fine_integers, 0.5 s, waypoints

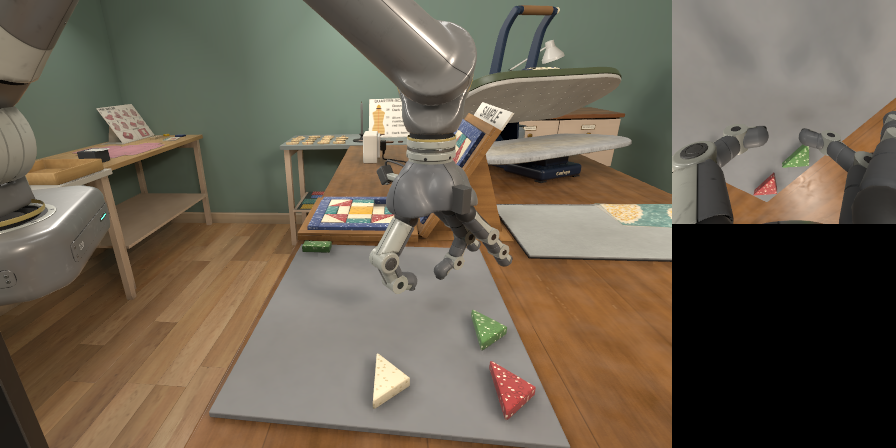R 622 -177 61, 1 1 -100, 98 20 2, 37, tips 0 -31 158, 30 125 157, 0 29 160, -30 124 157. Base. Camera 365 -609 340, 26 89 -36, 95 -30 -4
62155,-17748,6051,19866,24253,221,3672,0,-3132,15800,3034,12452,15694,0,2870,16048,-3034,12413,15718,0,0,0

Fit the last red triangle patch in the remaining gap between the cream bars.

63414,-33026,4636,25754,17704,123,3668,0,-3129,15806,3034,12460,15686,0,2827,16036,-3034,12398,15709,15,-1,1
